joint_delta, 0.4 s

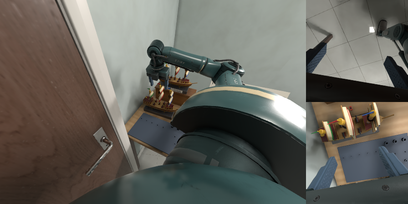R joints 54 81 -42 109 -106 105 -82, 394 -472 301, 6 -24 -97, -97 -26 0, 80. L joints 81 132 -135 136 51 -53 15, 76 426 76, -1 1 -100, -1 -100 -1, 110. Torso joints 486. Base. Head -49 41. Camera 84 -63 622, 49 -57 -66, -75 -66 0

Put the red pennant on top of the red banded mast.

R468580496631501388330530 B500500500
